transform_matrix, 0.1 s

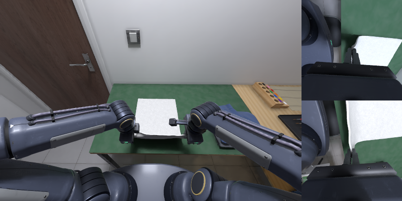R 269 -169 958, 14 -1 -99, 99 -1 14, 3. L 274 90 957, 14 -1 -99, 99 -1 14, 3. Base. Head 0 49. Camera 49 0 1462, 66 0 -75, 0 -100 0
right matrix: 0.013 0.990 0.139 0.269 1.000 -0.012 -0.005 -0.169 -0.004 0.139 -0.990 0.958; gripper: 0.003
left matrix: 0.009 0.990 0.141 0.274 1.000 -0.008 -0.008 0.090 -0.007 0.142 -0.990 0.957; gripper: 0.003
base: 0.000 0.000 0.000
head: 0.000 0.851

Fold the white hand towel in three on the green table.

right matrix: 0.021 0.994 0.105 0.278 1.000 -0.021 -0.007 -0.169 -0.005 0.105 -0.994 0.956; gripper: 0.001
left matrix: 0.017 0.994 0.107 0.283 1.000 -0.017 -0.001 0.089 0.001 0.107 -0.994 0.954; gripper: 0.001
